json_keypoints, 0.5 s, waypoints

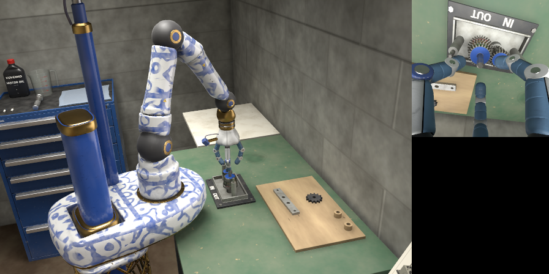R 364 52 139, 1 0 -100, 58 82 1, 47, tips 0 -32 146, 27 16 147, -27 16 147. Base. Camera -353 -1115 891, 43 80 -42, 86 -50 -7
{"arm": {"points": [362.8, 51.1, 259.2, 344.6, 24.1, 138.8, 383.5, 79.0, 139.5], "thumb": [0.0, -31.8, 146.5], "index": [26.9, 16.1, 146.6], "middle": [-27.3, 16.2, 146.6]}, "base": [0.0, 0.0, 0.000]}

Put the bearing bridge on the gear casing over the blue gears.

{"arm": {"points": [363.4, 51.3, 261.2, 343.1, 22.1, 141.0, 384.9, 81.0, 141.3], "thumb": [0.0, -35.6, 147.5], "index": [31.5, 17.9, 147.6], "middle": [-30.8, 17.9, 147.6]}, "base": [0.6, 0.0, 0.000]}
